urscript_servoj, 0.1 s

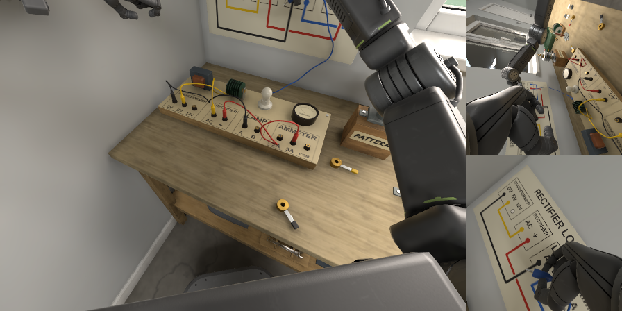R joints 90 28 -57 61 30 -73 28, 752 -275 305, 36 -28 -89, 91 -10 40, 1, tips 13 28 90, 16 46 91, 6 37 53, -9 35 47, -18 35 43. L joints 135 34 -129 80 -13 46 81, 604 97 330, 57 -21 -79, 22 97 -10, 13, tips 14 -21 90, 14 -58 91, 5 -36 62, -8 -34 56, -18 -33 50. Torso joints 622. Base. Camera 127 -11 482, 58 -9 -81, -15 -99 0
servoj([1.5715, 0.4836, -0.9977, 1.0696, 0.5158, -1.2700, 0.4961]) # right
rq_move(250) # right
set_thumb([0.013, 0.028, 0.090]) # right
set_index([0.016, 0.046, 0.091]) # right
set_middle([0.006, 0.037, 0.053]) # right
set_ring([-0.009, 0.035, 0.047]) # right
set_little([-0.018, 0.035, 0.043]) # right
servoj([2.3606, 0.5965, -2.2474, 1.3922, -0.2295, 0.8024, 1.4210]) # left
rq_move(213) # left
set_thumb([0.014, -0.021, 0.090]) # left
set_index([0.014, -0.058, 0.091]) # left
set_middle([0.005, -0.036, 0.062]) # left
set_ring([-0.008, -0.034, 0.056]) # left
set_little([-0.018, -0.033, 0.050]) # left
set_torso([0.622])
set_base([0.000, 0.000, 0.0000])

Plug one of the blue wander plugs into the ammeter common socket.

servoj([1.7054, 0.4498, -1.0417, 1.0224, 0.5289, -1.2584, 0.2049]) # right
rq_move(255) # right
set_thumb([0.018, 0.048, 0.078]) # right
set_index([0.020, 0.028, 0.077]) # right
rq_move(212) # left
set_little([-0.017, -0.033, 0.050]) # left
set_base([0.000, 0.000, -0.0004])
